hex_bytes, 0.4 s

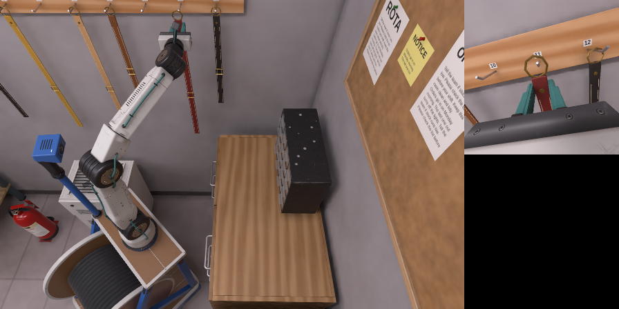R -209 631 1041, 2 0 100, 100 0 -2, 27. Camera 1300, -1 82 57, 100 1 0

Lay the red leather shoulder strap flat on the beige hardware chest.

8278596997FF6297FCFFF
